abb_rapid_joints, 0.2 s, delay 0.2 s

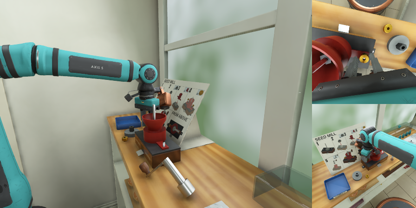R joints -4 -10 109 0 81 -20, 546 37 87, -1 0 -100, -41 91 0, 35. Camera 328 -615 334, 36 91 -22, 93 -38 -3
MoveAbsJ [-4.3,-10.4,109.4,0.1,81.3,-19.9], vmax, fine, tool0;
g_MoveTo 35.3;

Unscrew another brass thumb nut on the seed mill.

MoveAbsJ [-4.4,-10.6,109.4,-0.1,81.0,-6.8], vmax, fine, tool0;
g_MoveTo 15.3;
